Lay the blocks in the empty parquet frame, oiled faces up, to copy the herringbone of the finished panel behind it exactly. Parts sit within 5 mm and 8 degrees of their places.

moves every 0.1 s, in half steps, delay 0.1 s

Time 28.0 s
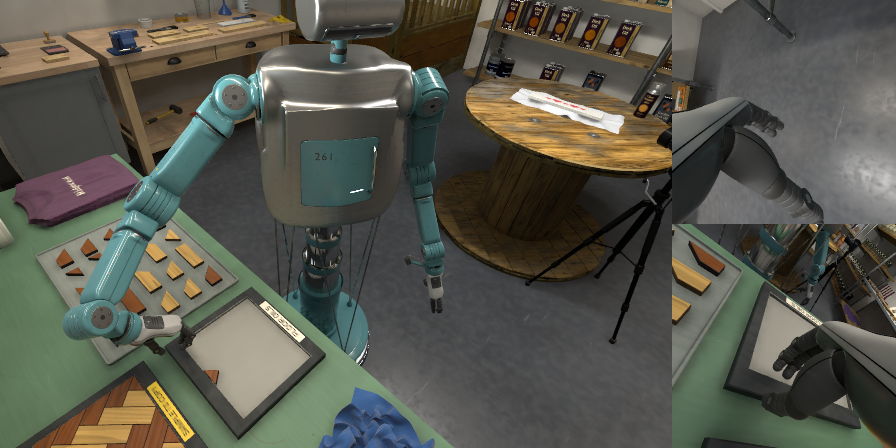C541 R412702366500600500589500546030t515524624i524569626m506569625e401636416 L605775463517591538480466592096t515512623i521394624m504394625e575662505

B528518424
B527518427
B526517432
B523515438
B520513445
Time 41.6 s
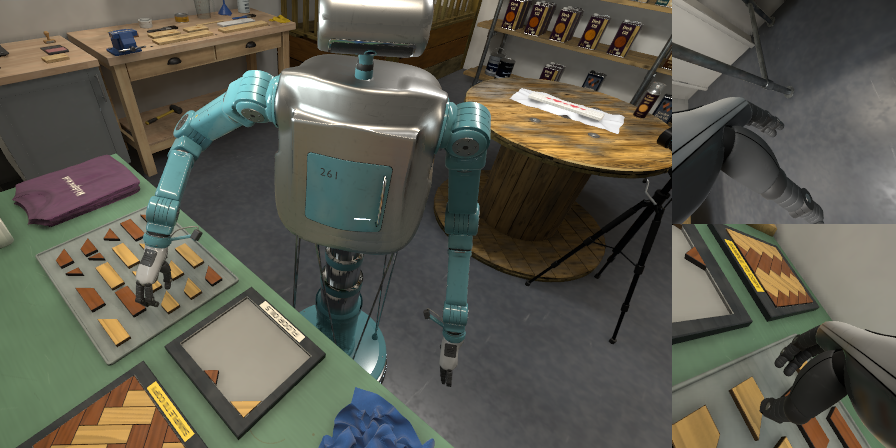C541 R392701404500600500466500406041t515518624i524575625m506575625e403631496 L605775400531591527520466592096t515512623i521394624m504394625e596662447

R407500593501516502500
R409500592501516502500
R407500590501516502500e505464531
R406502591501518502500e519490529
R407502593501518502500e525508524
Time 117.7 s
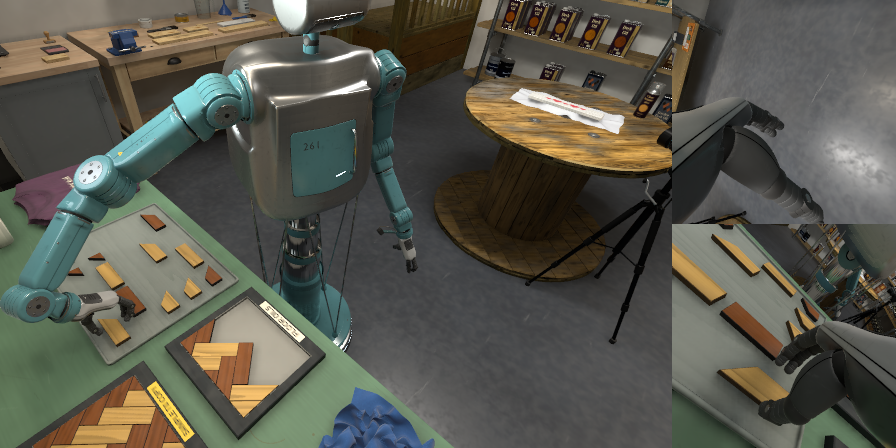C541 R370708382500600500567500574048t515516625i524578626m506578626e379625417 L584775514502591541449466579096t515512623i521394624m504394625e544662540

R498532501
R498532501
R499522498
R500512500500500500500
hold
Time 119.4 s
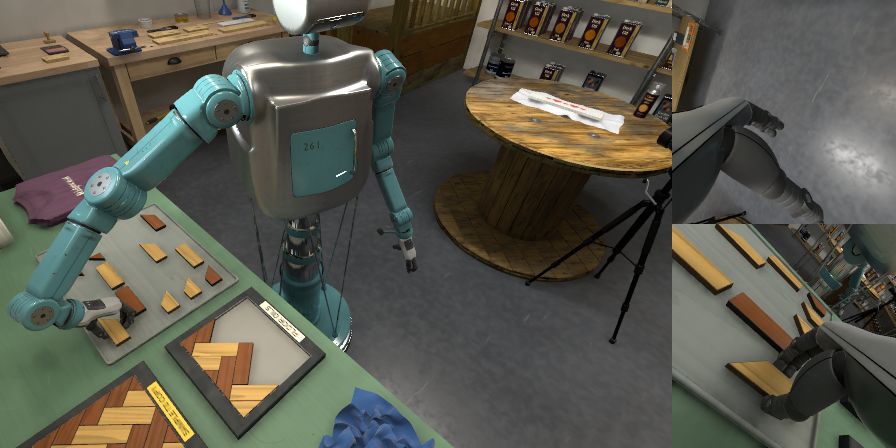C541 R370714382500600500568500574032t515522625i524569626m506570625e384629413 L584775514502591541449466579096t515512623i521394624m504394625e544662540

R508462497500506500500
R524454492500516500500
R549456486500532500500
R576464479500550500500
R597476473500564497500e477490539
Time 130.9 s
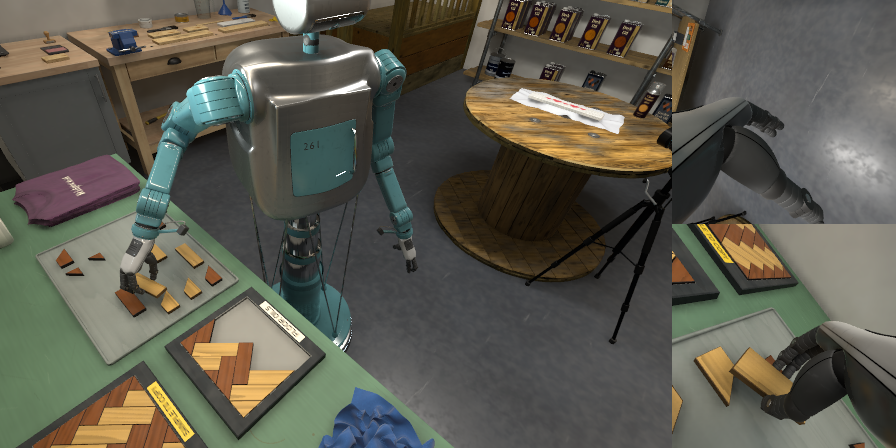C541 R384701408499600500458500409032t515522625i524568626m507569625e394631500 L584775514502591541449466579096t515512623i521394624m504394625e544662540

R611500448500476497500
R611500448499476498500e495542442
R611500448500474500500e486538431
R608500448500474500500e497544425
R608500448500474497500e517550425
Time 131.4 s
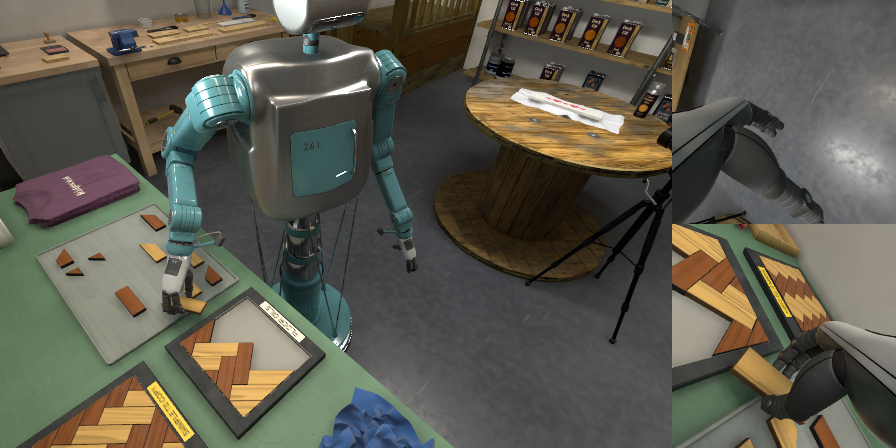C541 R411702396499600500477500403032t515522625i524568626m507569625e393643486 L584775514502591541449466579096t515512623i521394624m504394625e544662540

R607504449500476497500e527550425
R600510454500476500500
R583516461500480500500
R559520472500486500500
R534518482499492498500
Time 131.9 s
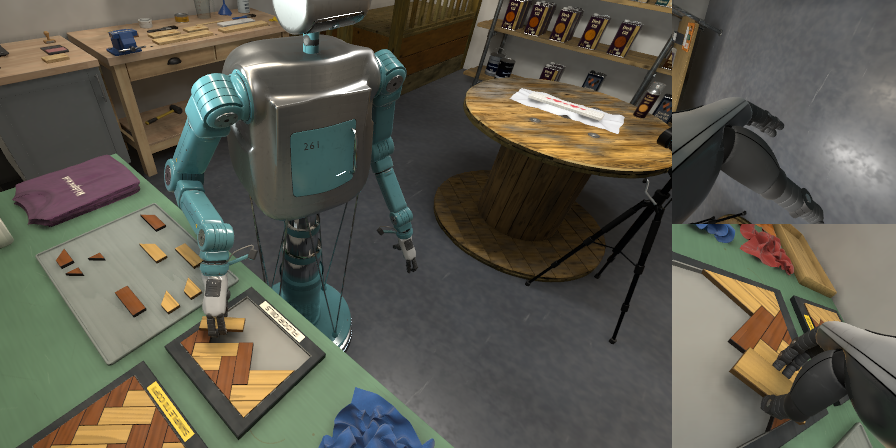C541 R440704382499600500501500400032t515522625i524568626m507569625e400655467 L584775514502591541449466579096t515512623i521394624m504394625e544662540

R515510494
hold
hold
hold
R500506503486502498500
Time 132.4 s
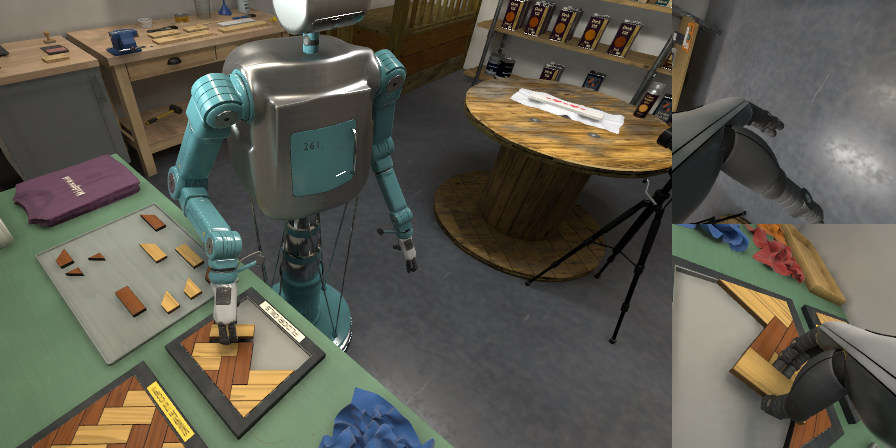C541 R445706379499600500504500400032t515522625i524568626m507569625e402657464 L584775514502591541449466579096t515512623i521394624m504394625e544662540

R499514506470504497500e506492548
R499518508467502499500e500488547
R500518507473500500500e498488534
R501514504484500499500e496492515
R501512504e494496502
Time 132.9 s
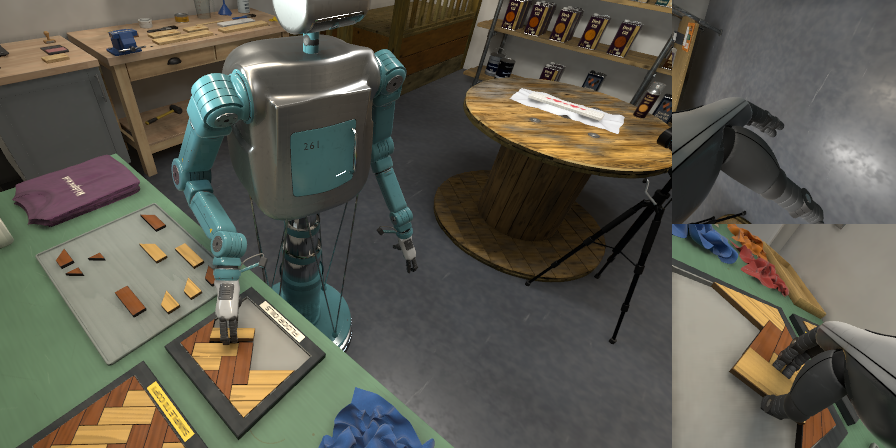C541 R445710380500598478503478402032t515522625i524568626m507569625e403655473 L584775514502591541449466579096t515512623i521394624m504394625e544662540

Re495500496
R500504500500500500500
R500504500
hold
Rt501505499i499497499
Rt500502500i500499500m500499500
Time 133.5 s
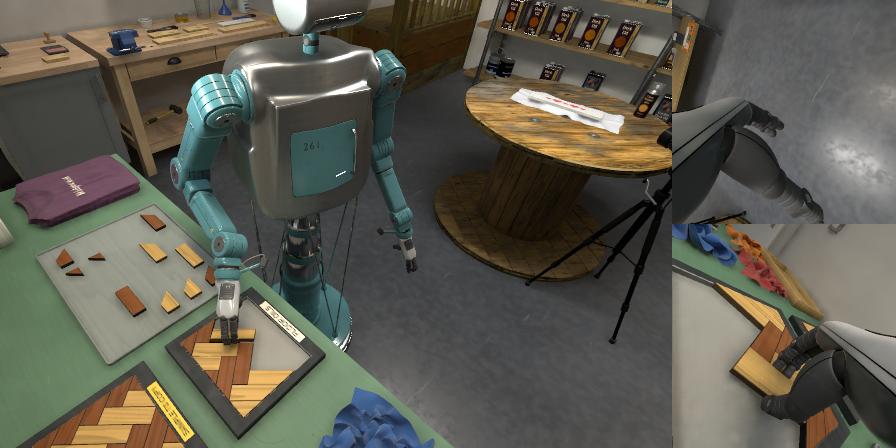C541 R445710380501597476503476403032t515522624i524568626m507569625e402654473 L584775514502591541449466579096t515512623i521394624m504394625e544662540

R500502500t500499500i500501500m500501500
R500500500t500498500m500502500
Rt500497500i500502500m500502500
R500498500t500497500i500502500m500503500
Rt500494500i500507500m500506500
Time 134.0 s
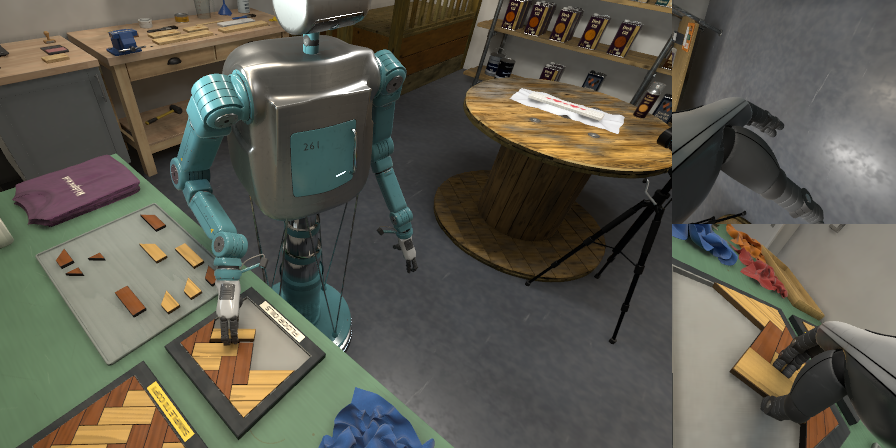C541 R445710380501597477503477403035t515520624i524570626m507571625e402654473 L584775514502591541449466579096t515512623i521394624m504394625e544662540

R499500496
R500500490t501499500
R496500488
R493500488
R496500491t500501500
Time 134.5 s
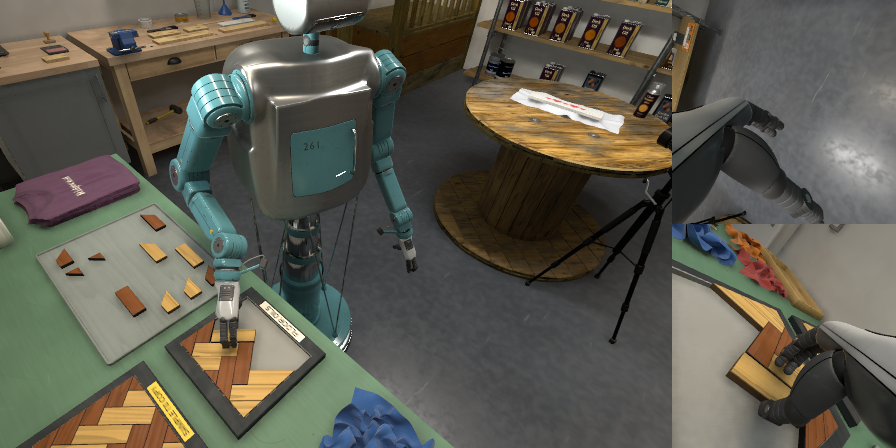C541 R445710379501597477503477403046t515516624i524577626m507576625e402655472 L584775514502591541449466579096t515512623i521394624m504394625e544662540

R498500497
R501500504
R502498509503500500500t500502500
R501486502526500501500
R501472494547500503500
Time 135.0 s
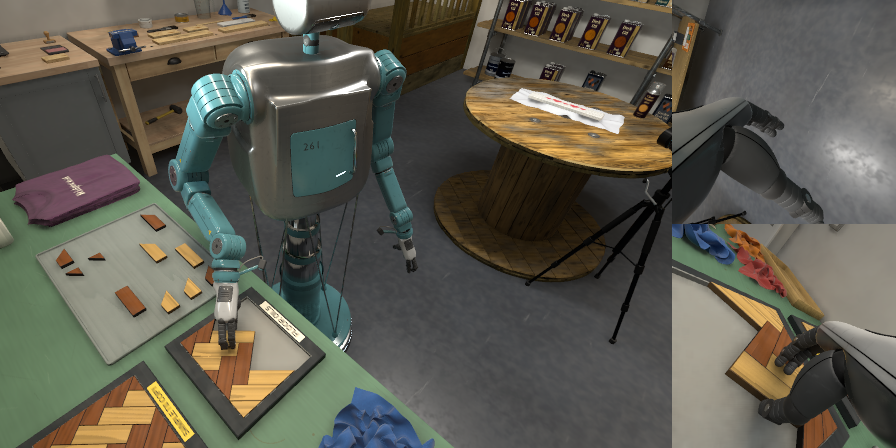C541 R445710378501597478503478403045t515517624i524577626m507576625e401655471 L584775514502591541449466579096t515512623i521394624m504394625e544662540

R502462493538500502500
R502464499
R501478502t500499500
R501492502
hold
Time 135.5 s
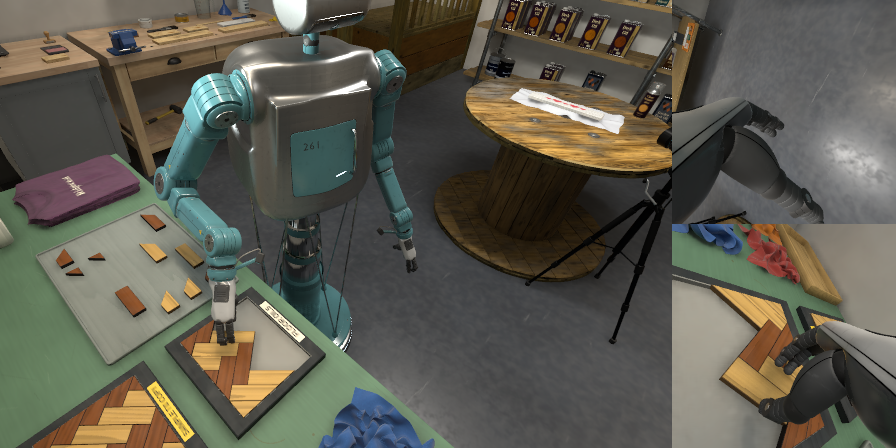C541 R445703379500600500502500400044t515517624i524577626m507577625e396654459 L584775514502591541449466579096t515512623i521394624m504394625e544662540

hold
R500500500 B501500497
B502501489
B504503478
B506505467
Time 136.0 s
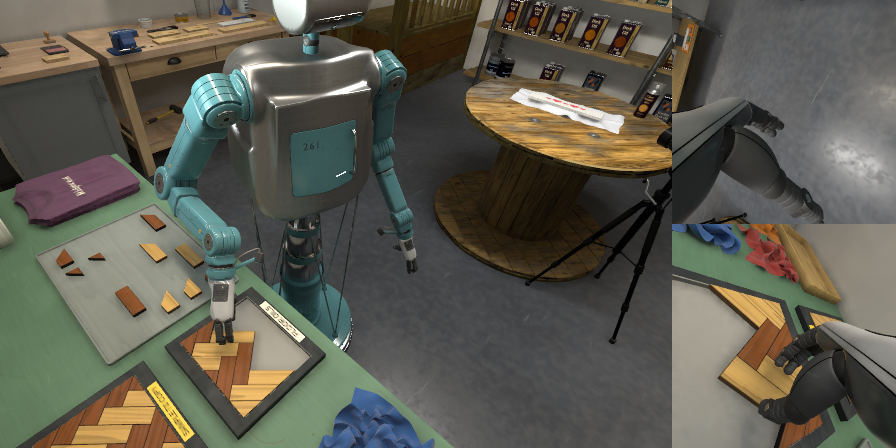C541 R443702379500600500501500400045t515517624i524577626m507577625e396654460 L585775512503591541450466579096t515512623i521394624m504394625e545662539

B508506457
B510506448
B512507440
B513508433
B513509428
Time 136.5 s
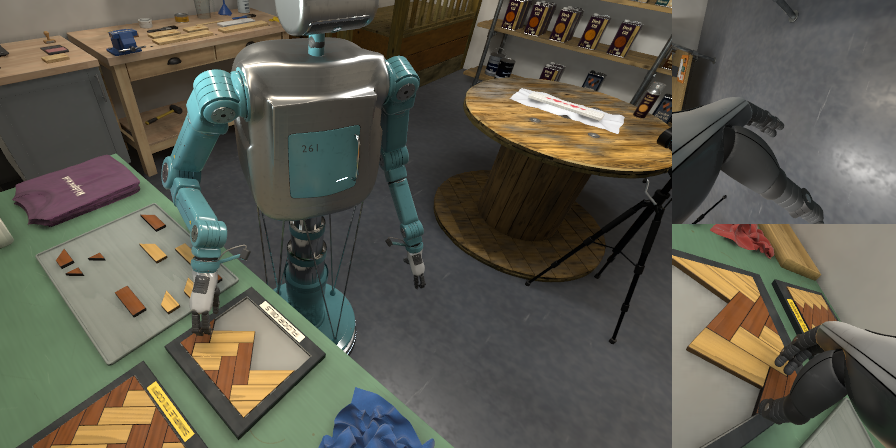C541 R431702384500600500486500401045t515517624i524577626m507577625e397654472 L591775494509591540463466586096t515512623i521394624m504394625e557662525

B514509425
B515509423
B515509423
B514508425
B513508429
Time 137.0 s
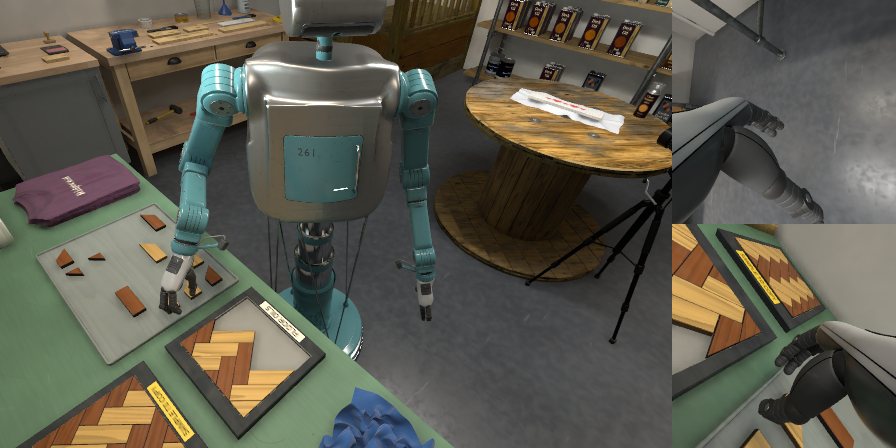C541 R409703399500600500456500410045t515517624i524577626m507577625e403654493 L594775455521591536491465593096t515512623i521394624m504394625e571662497

B512508434
B511507441
B510506449
B508505459
B506504469
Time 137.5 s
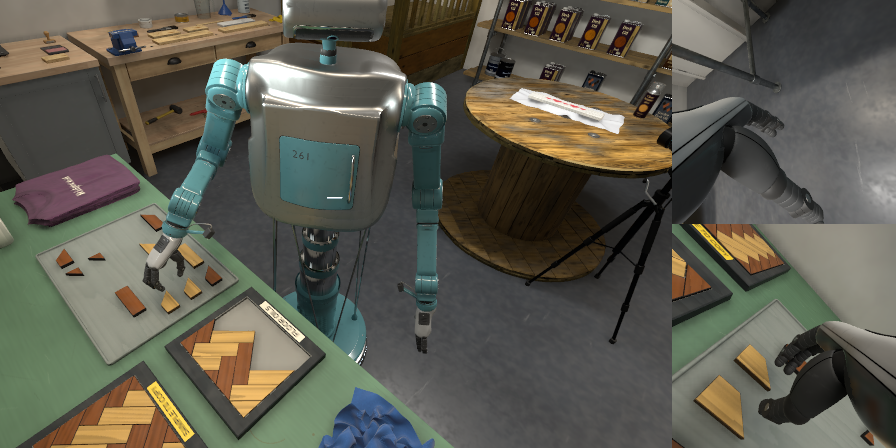C541 R395703416500600500436500423045t515517624i524577626m507577625e412654508 L589775425529591530514465593096t515512623i521394624m504394625e576662472

B504503479
B501501490
hold
hold
hold
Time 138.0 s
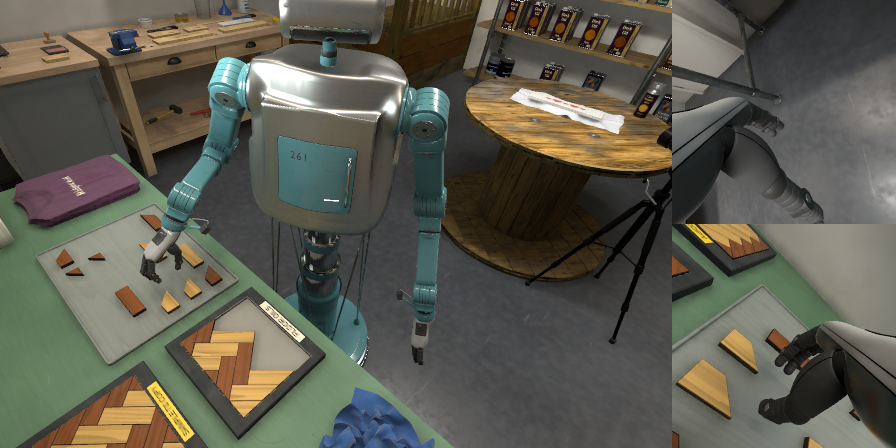C541 R392703421500600500430500428045t515517624i524577626m507577625e415654512 L586775417531591528520465592096t515512623i521394624m504394625e577662464

hold
hold
hold
R482498503t500499500i499501500m500502500
R460494507
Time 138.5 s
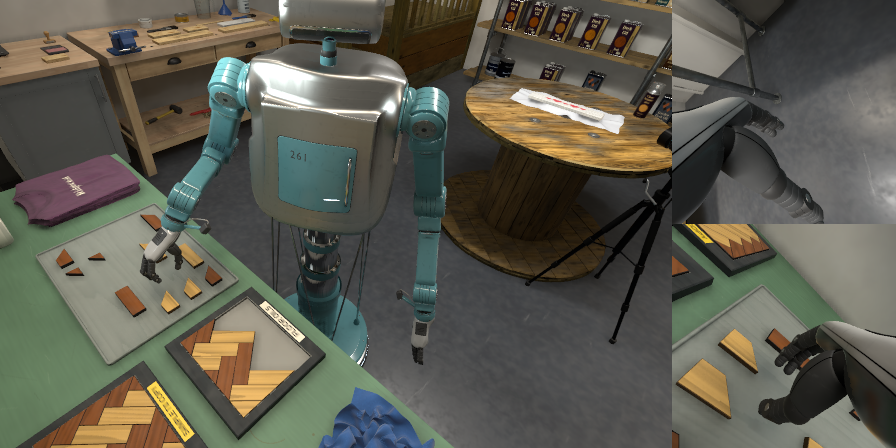C541 R392703421500600500431500428045t515517624i524577626m507577625e415654512 L586775417531591527520466592096t515512623i521394624m504394625e577662464

R431494514
R407496519t500499500
R391498523500498500500
R382498525
R376498524e435452503
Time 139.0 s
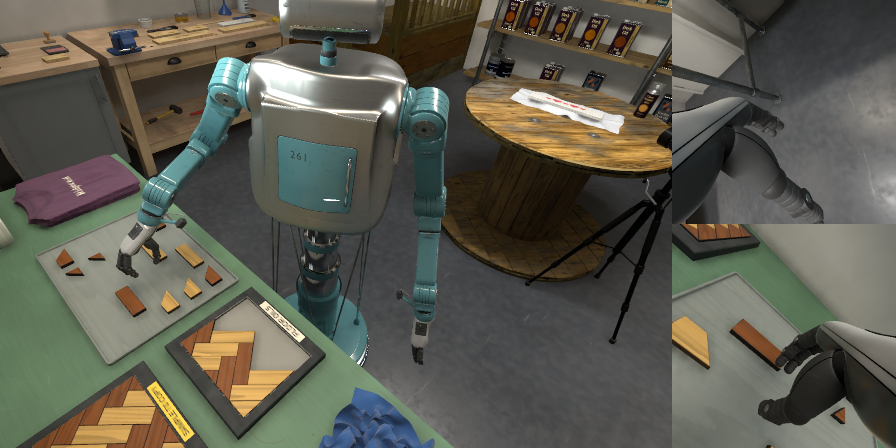C541 R373702425500600501431501428047t515516624i523578626m507578625e404648514 L586775417531591527520466592096t515512623i521394624m504394625e577662464

R376500524
R376500524498500501500
R379500524498498501500
R379500524
R381500523
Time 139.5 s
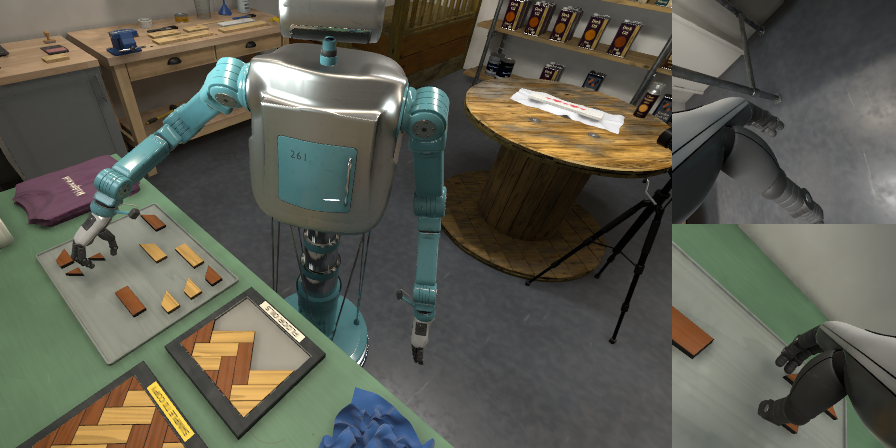C541 R343702431500600500432500427047t515516624i523578626m507578625e388636513 L586775417531591527520466592096t515512623i521394624m504394625e577662464

R385508522500500500500
R395518520
R419526518
R447530512
R475524506
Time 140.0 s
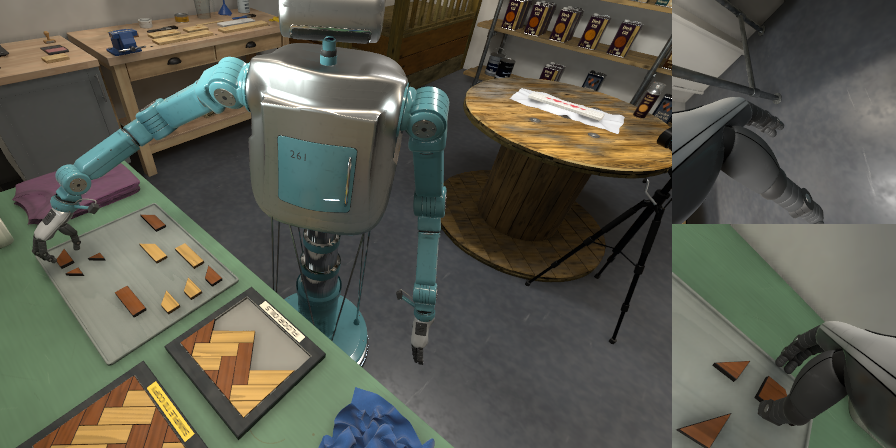C541 R313704437501600500432500426047t515516624i523578626m507578625e376629500 L586775417531591527520466592096t515512623i521394624m504394625e577662464

hold
hold
hold
R500516500
R500530500501500502500
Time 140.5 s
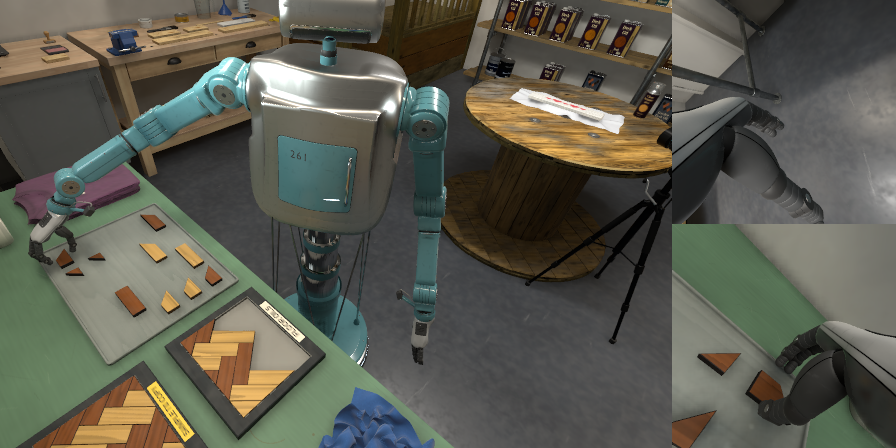C541 R308708438500600500432500427047t515516624i523578626m507578625e376631495 L586775417531591527520466592096t515512623i521394624m504394625e577662464

R500532500
R498522501
R500512500
hold
hold
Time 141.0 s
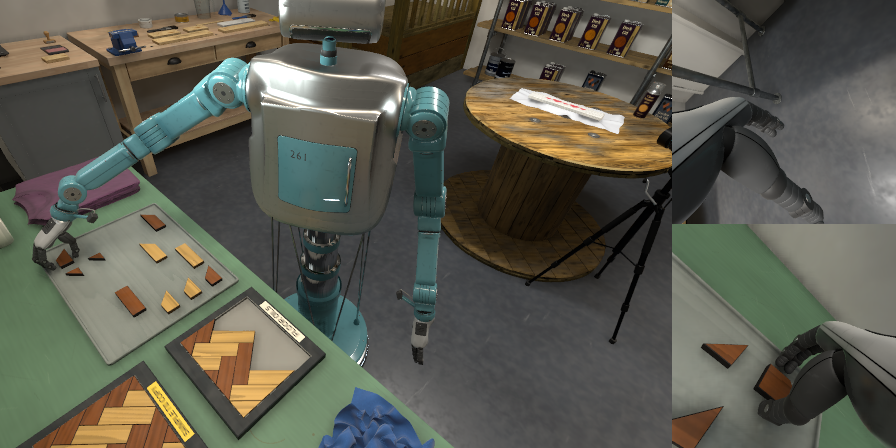C541 R308713438500600500432500426047t515516624i523578626m507578625e378634491 L586775417531591527520466592096t515512623i521394624m504394625e577662464

hold
Rt500505500i500494500m500495500
hold
Rt500505500i500494500m500495500
Rt500504500i500494500m500495500
Rt500504500i500494500m500495500
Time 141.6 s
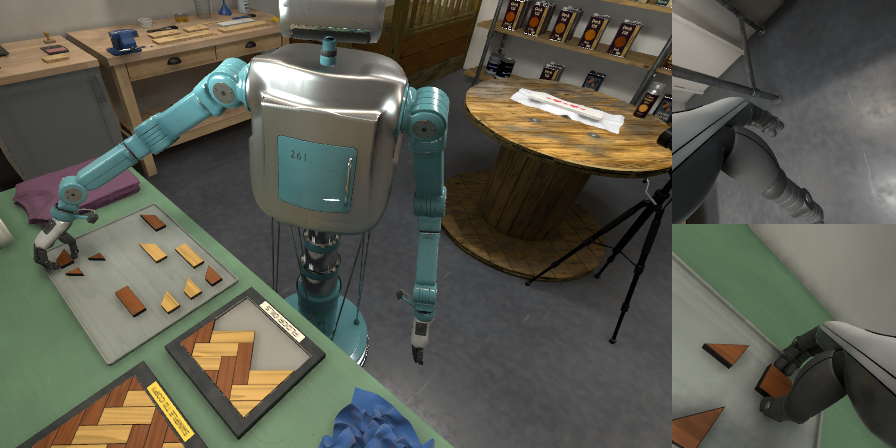C541 R308714438500600500432500426038t515520624i523572626m507574625e378634491 L586775417531591527520466592096t515512623i521394624m504394625e577662464

Rt500504500i500493500m500495500
Rt500499500i500498499m500495500
Rt500504499i500497499m499499499
Rt500508499i500496499m499499499
Ri500497499
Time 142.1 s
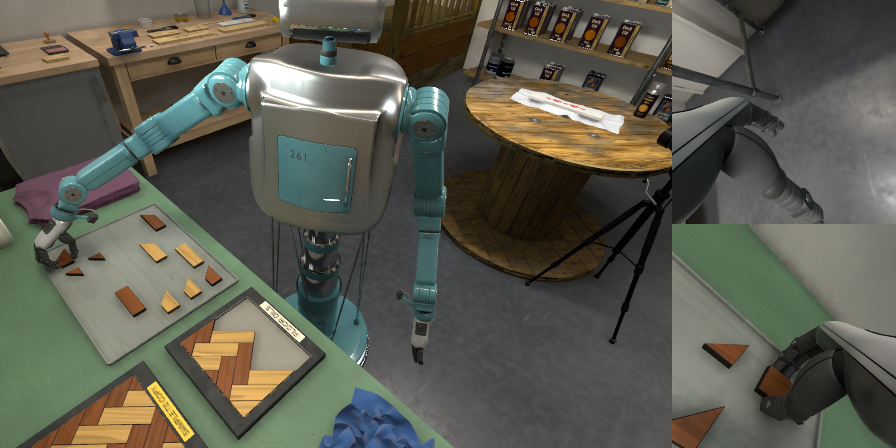C541 R308714438500600500432500426033t515520625i524568626m507568626e378634491 L586775417531591527520466592096t515512623i521394624m504394625e577662464

R500492500i500496499
R500476500t501506499m500498499
R508460497500502500500
R523454491500504500500
R550458481499508498500
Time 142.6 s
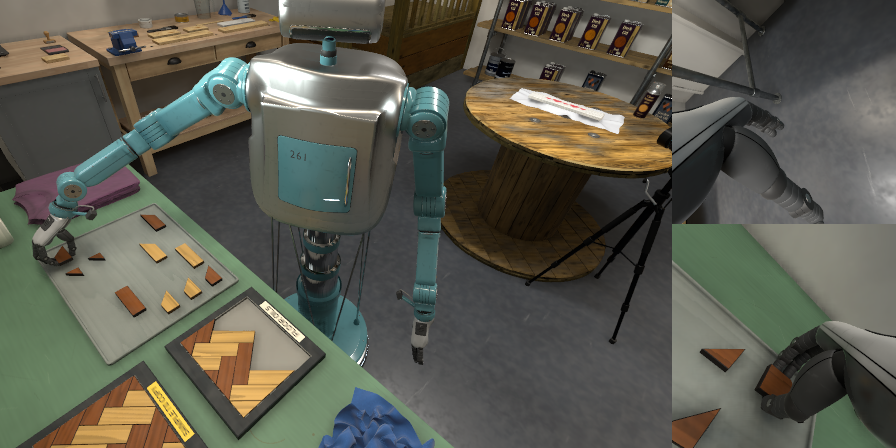C541 R309709438500600501432500427032t515522625i524568626m506569625e377631495 L586775417531591527520466592096t515512623i521394624m504394625e577662464

R579466469499512498500
R599478462499516498500
R608488458499520498500
R613496454500522500500
R613498452498522501500
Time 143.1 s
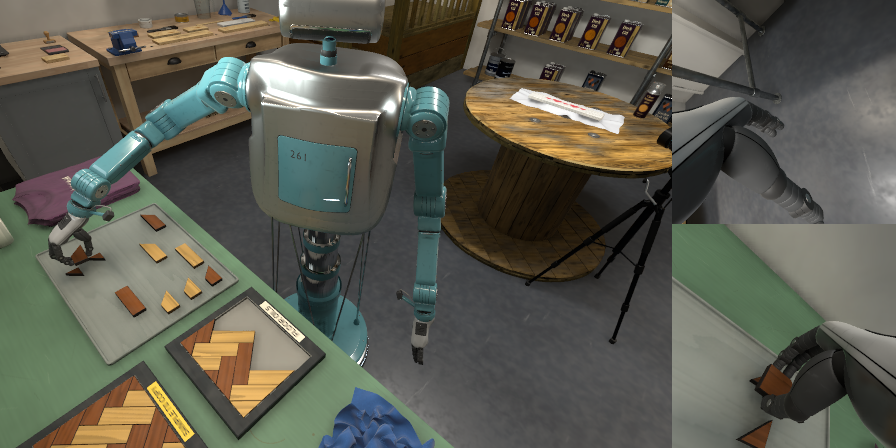C541 R330702430500600500424500436032t515522625i524568626m506569625e382633507 L586775417531591527520466592096t515512623i521394624m504394625e577662464

R613500452500520500500
R614500453500520500500
R614500453500520500500
R614500456500520500500
R614500456500520500500
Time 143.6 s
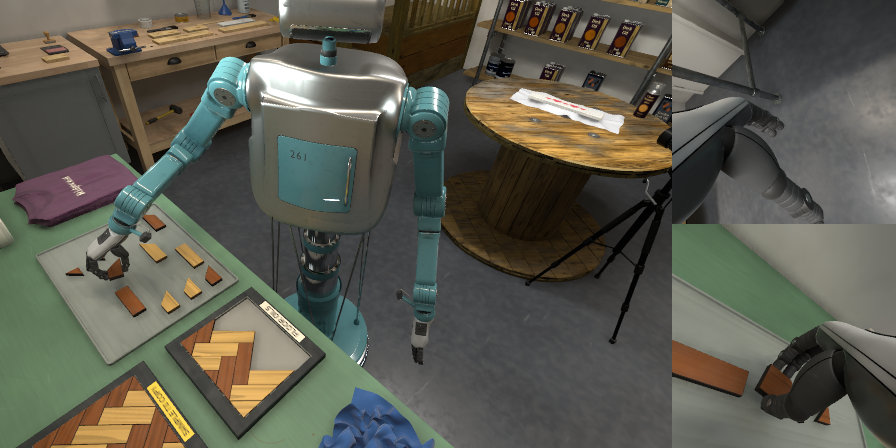C541 R360701418499600500412499452032t515522625i524568626m506569625e397650502 L586775417531591527520466592096t515512623i521394624m504394625e577662464

R616500455502520499500
R614500453502518499500
R614502453500518500500e565536437
R616502455500520500500e569528435
R616500455499520498500e562520432
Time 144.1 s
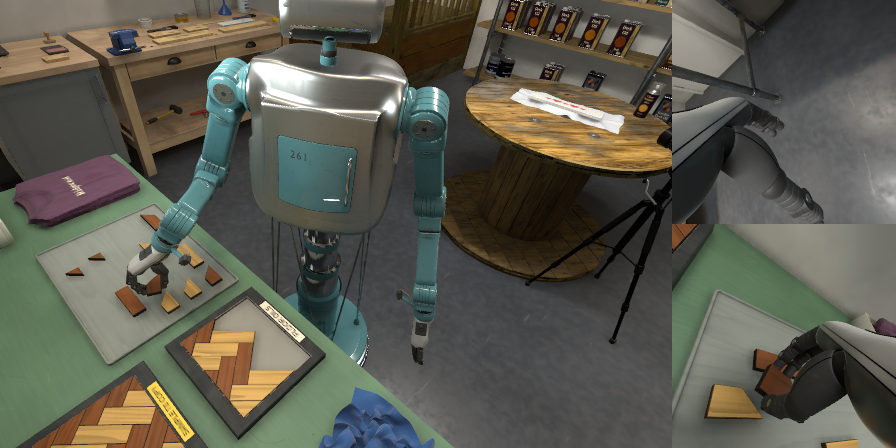C541 R391701406499600500405499469032t515522625i524568626m506569625e415662487 L586775417531591527520466592096t515512623i521394624m504394625e577662464

R616500455499520498500e554510428
R614502456502520499500e561506428
R610504457502520499500
R604510459502518499500
R587516466500514500500e547490446
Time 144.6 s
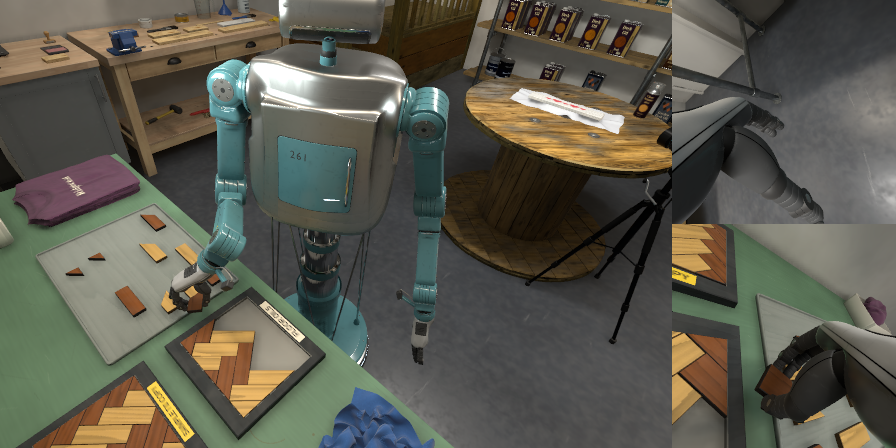C541 R418702395500600500401500485032t515522625i524568626m506569625e433665469 L586775417531591527520466592096t515512623i521394624m504394625e577662464

R562522477500510500500e516490458
R535520487499506498500e503494473
R515510494
hold
hold
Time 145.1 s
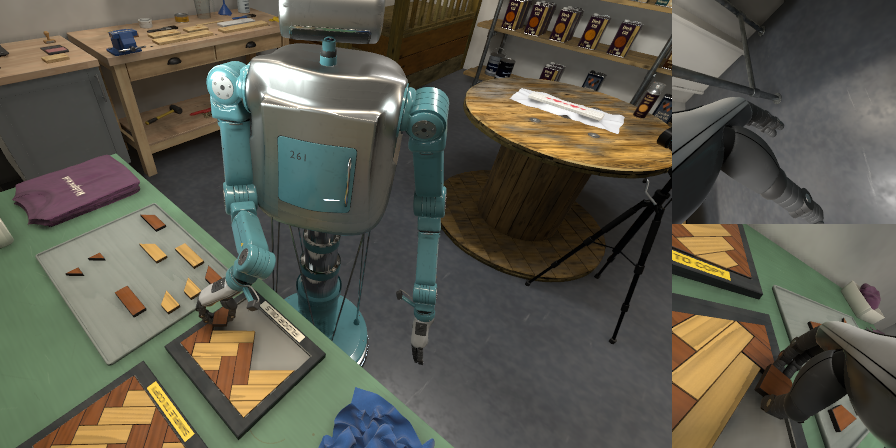C541 R435706388500600500400500496032t515522625i524568626m506569625e439663459 L586775417531591527520466592096t515512623i521394624m504394625e577662464

hold
R504508499501502514500e499496488
R510516500501506529500e499492476
R510516500499504533500e499492471
R507514500497500527500t502507499i499496499e498492477
